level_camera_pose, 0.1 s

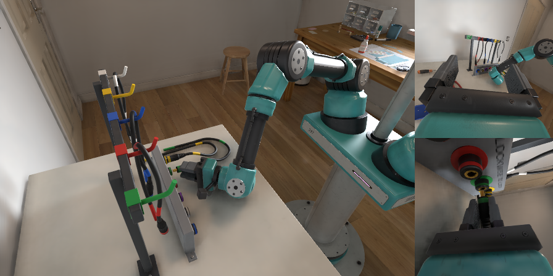R -70 610 548, -95 6 31, -4 -100 8, 21. L 464 326 239, -95 -28 15, 16 0 99, 94. Camera 665, 0 65 76, 100 -1 0
R482652387405506531496400508021 L616582310405472515516500599094

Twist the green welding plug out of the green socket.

R483652387405506530496400508000
